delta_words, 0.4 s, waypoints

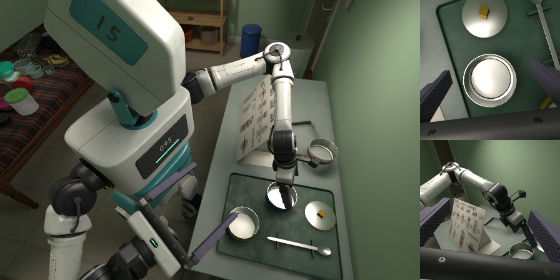R -11 458 205, 71 7 70, 64 35 -69, 128. L 279 761 351, 32 94 -13, -38 0 -92, 128. Base. Camera 1732, -2 79 61, 100 3 0

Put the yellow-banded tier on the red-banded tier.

R right 0 L left 143 down 32 near 78 cw 18 B500500500
